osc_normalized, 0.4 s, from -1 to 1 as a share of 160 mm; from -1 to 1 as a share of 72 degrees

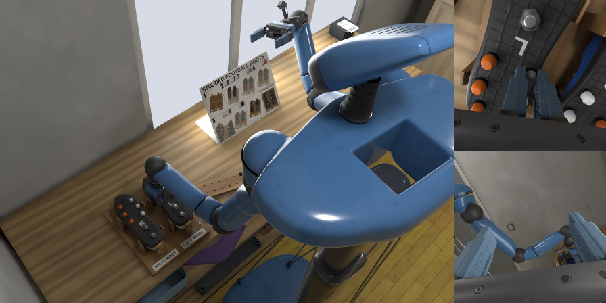R 565 -166 1445, -26 96 13, 93 29 -24, 94. L 489 350 935, 0 0 -100, -33 94 0, 14. Base. Camera -356 683 2388, 49 -38 -79, -57 -82 4

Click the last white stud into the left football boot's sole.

[0.000, 0.000, 0.000, 0.000, 0.000, 0.000, -1.00, 0.000, -0.002, -0.017, 0.001, 0.000, 0.007, 0.46, 0.000, 0.000, 0.000]
